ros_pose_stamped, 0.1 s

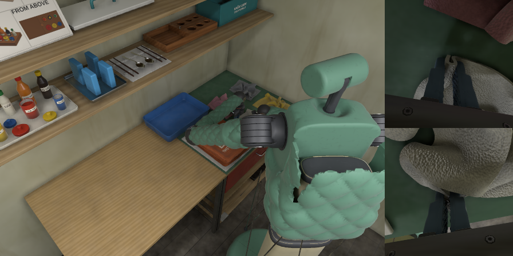R 656 30 15, 2 -1 -100, 70 -71 2, 6. L 797 171 15, 1 -2 -100, 71 -71 2, 12. Base. Camera -720 521 1440, 71 -1 -71, -1 -100 0
right_pose: {position: {x: 0.6563, y: 0.0300, z: 0.0149}, orientation: {x: 0.924, y: 0.381, z: 0.006, w: 0.008}}
right_gripper: {position: 0.0055}
left_pose: {position: {x: 0.7965, y: 0.1707, z: 0.0148}, orientation: {x: 0.924, y: 0.382, z: -0.001, w: 0.010}}
left_gripper: {position: 0.0118}
base: {forward: 0.0000, left: 0.0000, turn_left: 0.000}

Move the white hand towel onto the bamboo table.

right_pose: {position: {x: 0.6592, y: 0.0268, z: 0.0125}, orientation: {x: 0.925, y: 0.381, z: 0.006, w: 0.010}}
right_gripper: {position: 0.0060}
left_pose: {position: {x: 0.7983, y: 0.1676, z: 0.0120}, orientation: {x: 0.924, y: 0.382, z: 0.003, w: 0.013}}
left_gripper: {position: 0.0063}
base: {forward: 0.0001, left: -0.0001, turn_left: 0.000}
